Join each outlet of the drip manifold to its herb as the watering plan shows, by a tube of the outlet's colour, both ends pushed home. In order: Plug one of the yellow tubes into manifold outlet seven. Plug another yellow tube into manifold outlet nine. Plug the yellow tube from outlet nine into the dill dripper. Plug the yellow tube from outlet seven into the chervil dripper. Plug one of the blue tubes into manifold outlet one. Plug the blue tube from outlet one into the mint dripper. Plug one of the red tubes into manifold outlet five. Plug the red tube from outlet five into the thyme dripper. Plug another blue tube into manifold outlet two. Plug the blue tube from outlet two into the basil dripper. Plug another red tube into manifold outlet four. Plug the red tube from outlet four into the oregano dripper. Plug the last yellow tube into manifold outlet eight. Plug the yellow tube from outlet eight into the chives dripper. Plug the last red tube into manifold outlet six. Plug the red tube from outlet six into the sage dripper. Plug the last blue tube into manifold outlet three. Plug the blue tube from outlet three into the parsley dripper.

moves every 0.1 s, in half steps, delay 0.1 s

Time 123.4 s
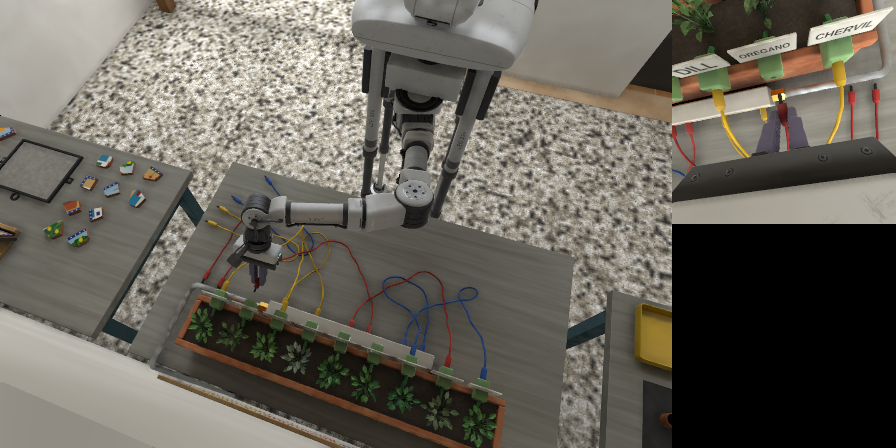C563 R441763341486591460406500533012e540716370

hold
R501502498
hold
R498500499
R498500493
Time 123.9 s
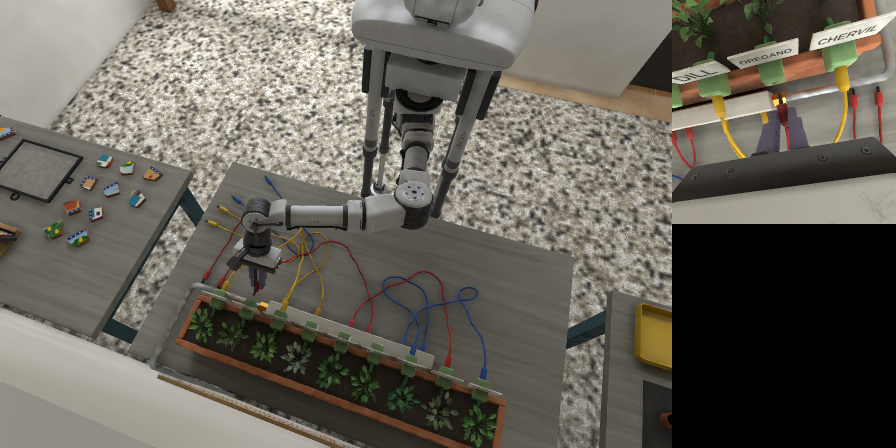C563 R441763340486590460406500533012e540716370

R496500489500502500500
R495500484
R495500481
R493500479
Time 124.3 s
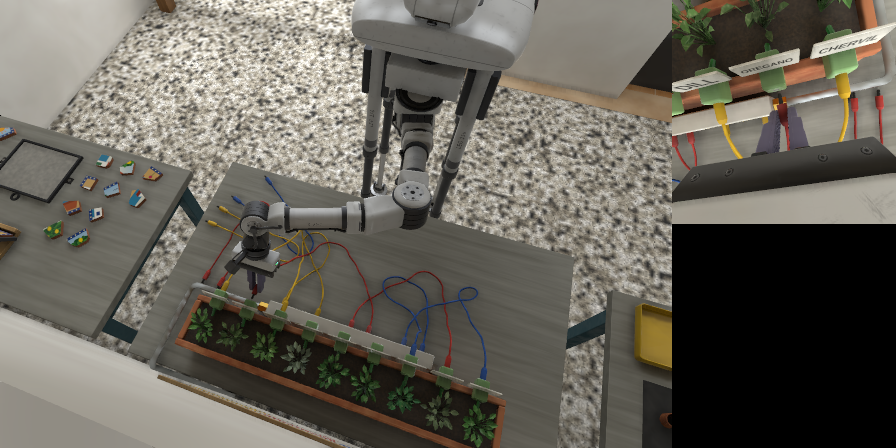C563 R440763337486591460406500534012e538716370

R493500479
R491500475
R489500469
R489502466
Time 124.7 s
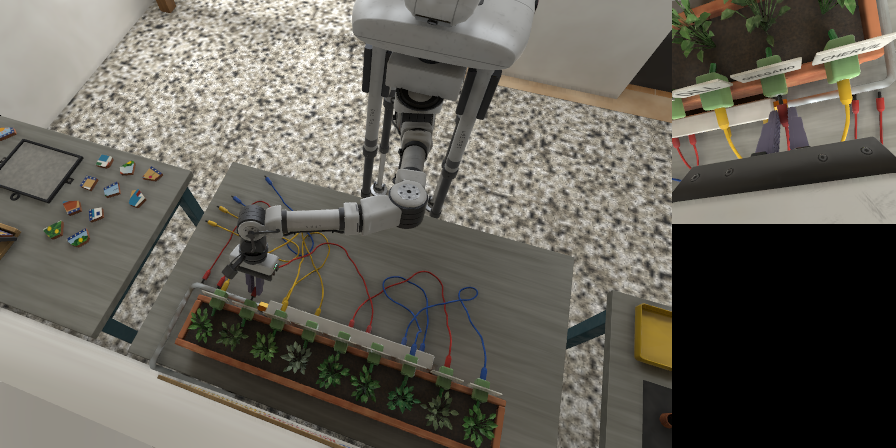C563 R440763336487592462406501534013e536717371

R489502471
R491502488498502503500
hold
hold
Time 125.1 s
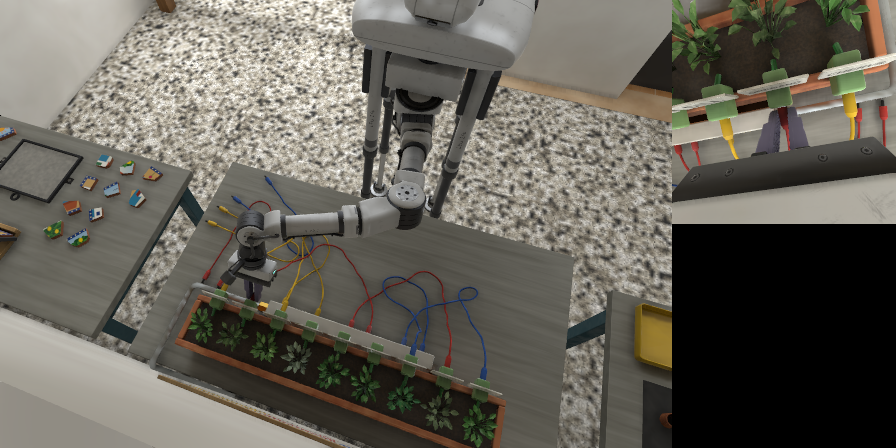C563 R439763332487591461406501533012e536717371

R495500491
R494500488
hold
hold
R495500496
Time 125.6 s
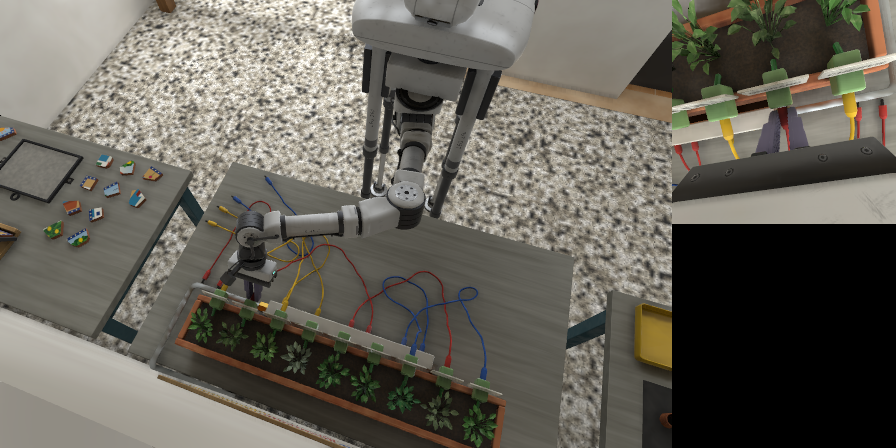C563 R439763332487592462406500533012e535717371

R499500502
R498500503
hold
hold
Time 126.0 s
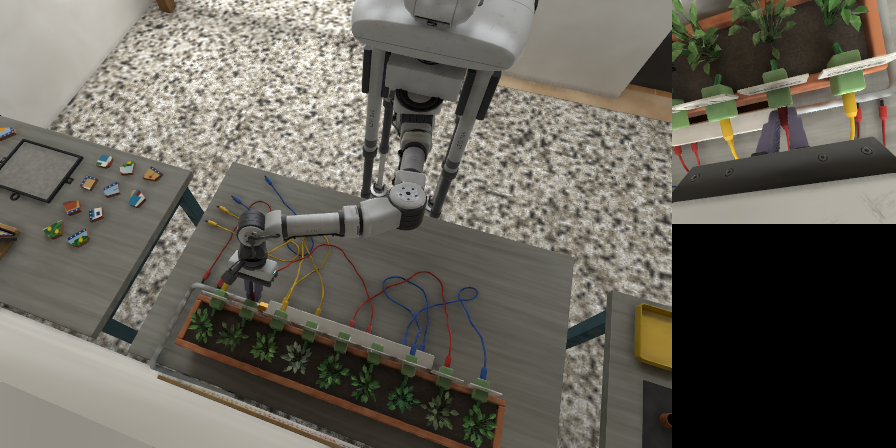C563 R439763332486591460406500534012e536717371

R499500502500500500515
R499500502500500500514
hold
hold
hold
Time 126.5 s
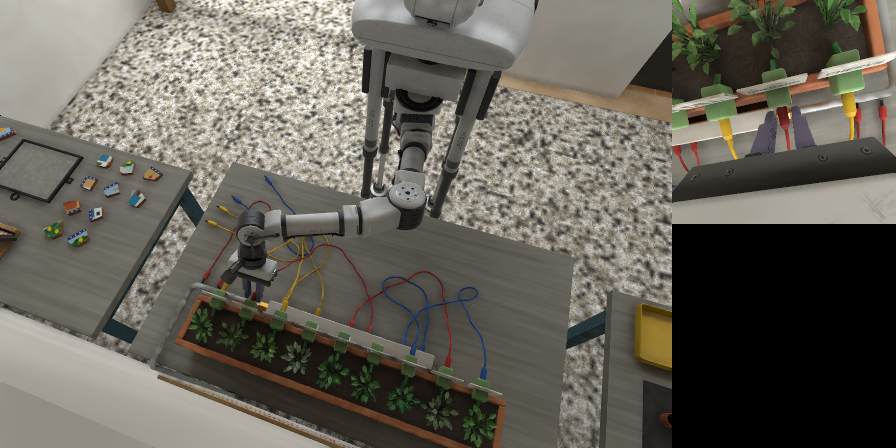C563 R439763333486591460406500534027e536717371

hold
R504492508500502500500
R507478521500504500500e511494499
R504458544502512497504
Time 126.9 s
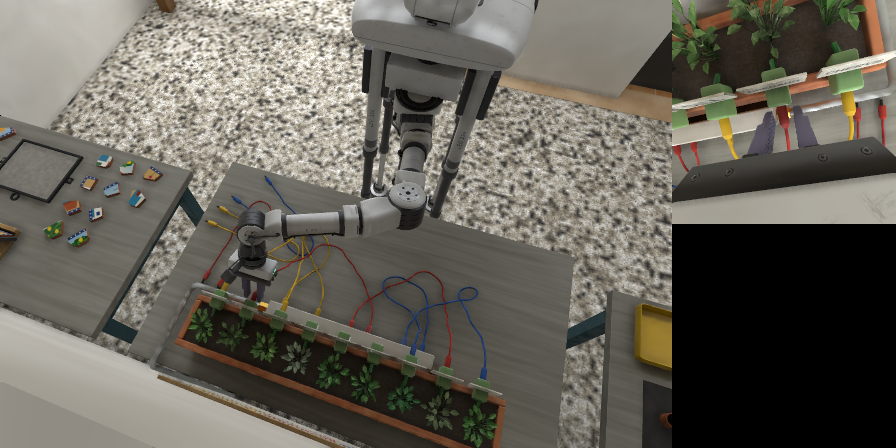C563 R439762334486591460406500535026e538716371

R498442574506524495500
R477452594509542492500
R450486600510564487500
R431518598513578487500
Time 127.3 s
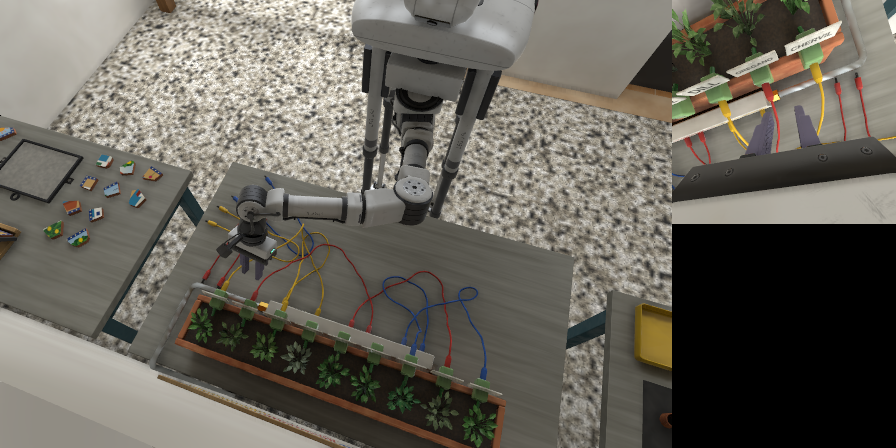C563 R437752350481593469417502556030e536713372

R428536596512582491500
R429542594510584497500
R432546594506584502500
R430554593505582506500
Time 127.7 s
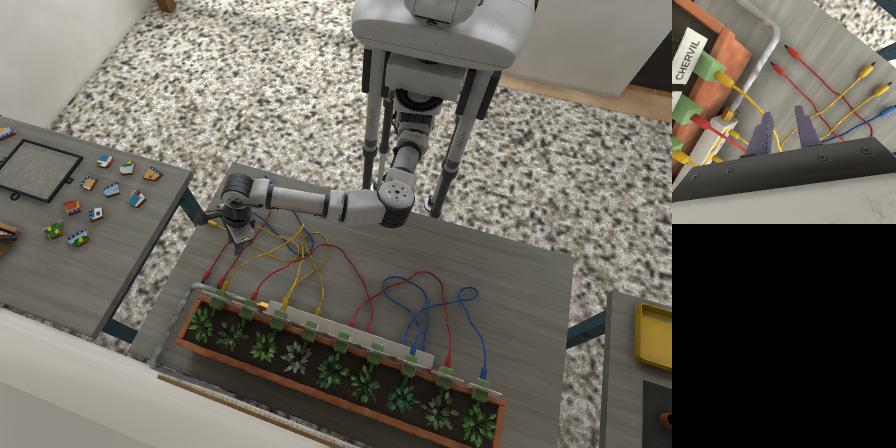C563 R421760371473596490466500594030e525721373

R431562591504580511500
R436570589503574512500
R442576581501564516500e457572512
R454570566499548514500
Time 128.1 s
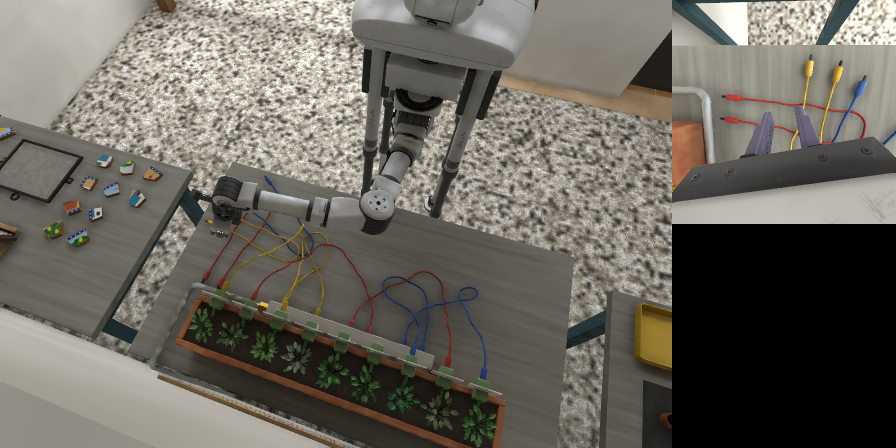C563 R407773391465593511523497597030e515735375

R468552544500532510500
R483528525501518506500
hold
hold
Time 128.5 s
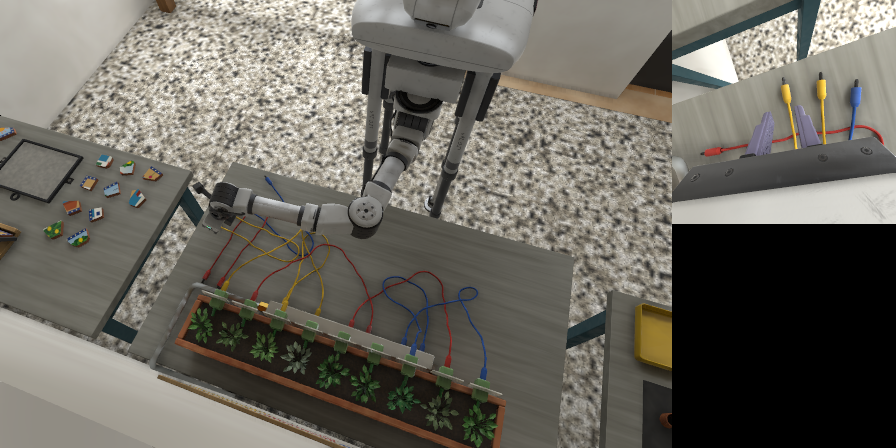C563 R401783399462591519543499590030e512741376

hold
hold
R492506504498500499500
R484512511497500498500
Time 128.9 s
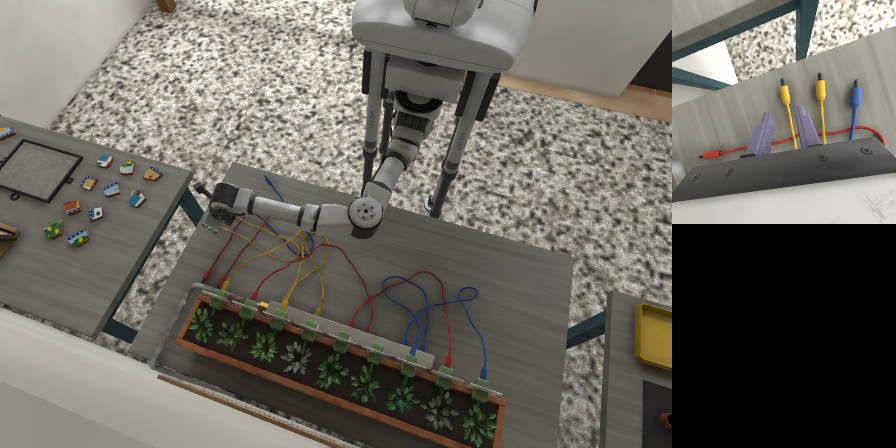C563 R401783399462591518543499590030e512741376

R476522517496500495500
R474530520496500495500
R481534515498500496500
R488532509
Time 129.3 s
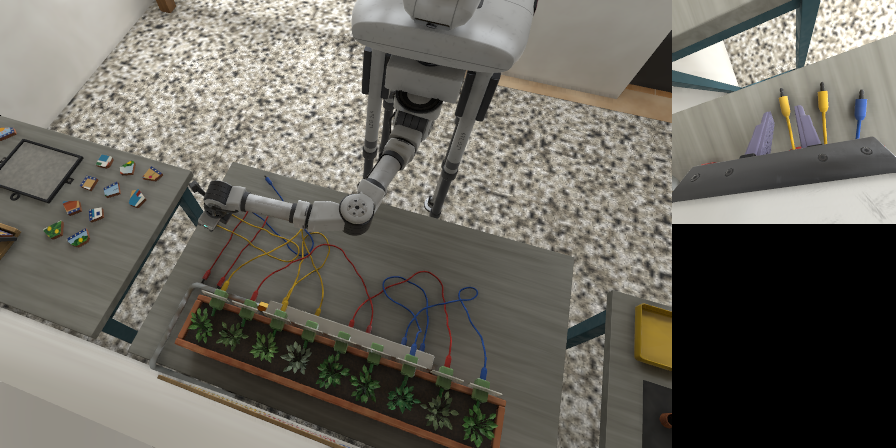C563 R396788403465592516543500590030e505742380

R495524504
R497516500
hold
R500502500498500499500
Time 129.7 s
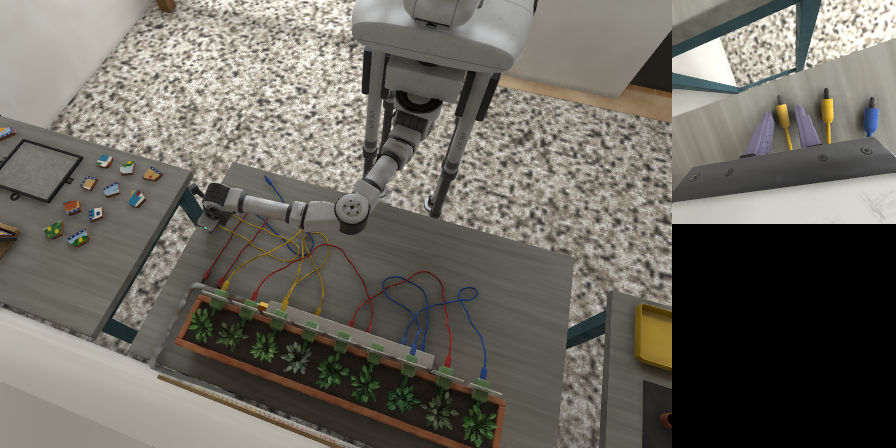C563 R395793403466592516543500590030e504744381

R500500500498500499470
hold
hold
hold
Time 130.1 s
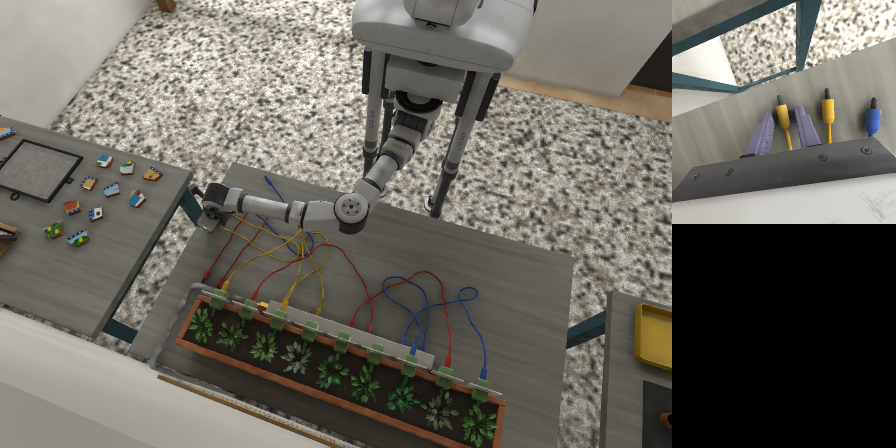C563 R395793403466593516543500590021e504744381

hold
hold
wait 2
R500480500
R500456500
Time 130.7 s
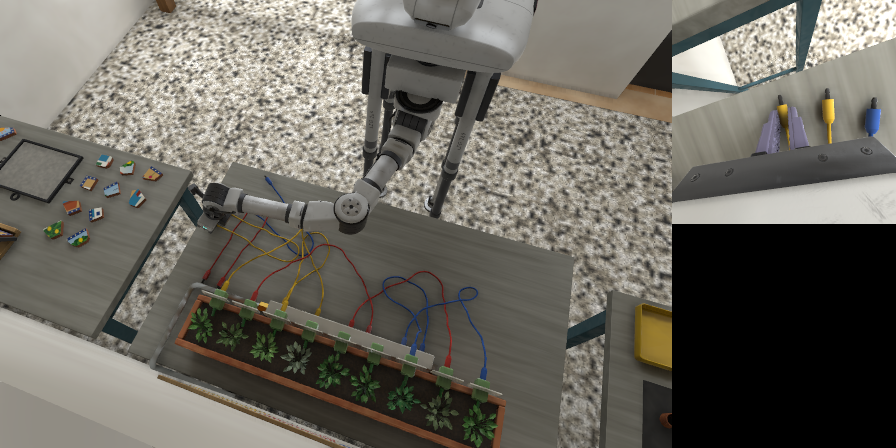C563 R395792403466593516543500590012e504743381

R501432498500498503500
R505416496499494504500
R510392490494486511500
R514376485491480518500
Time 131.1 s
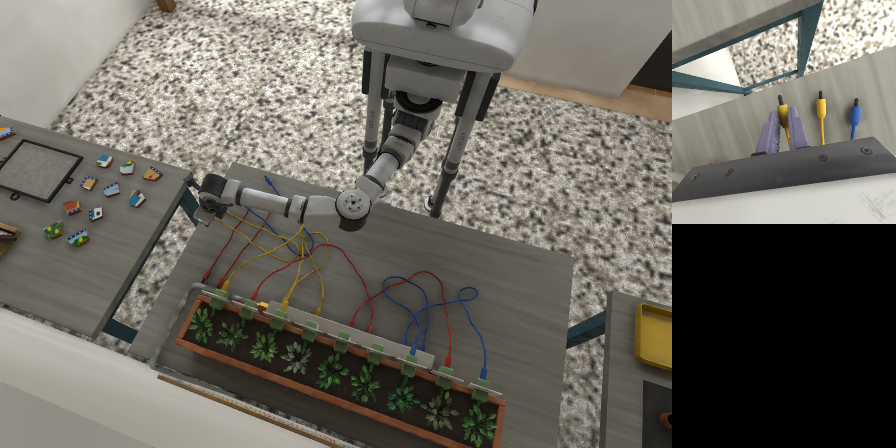C563 R395777403463592514540502592012e507734379

R519362482490474525500
R522356479491470528500
R523354477491470531500
R523352480493472532500e551442494
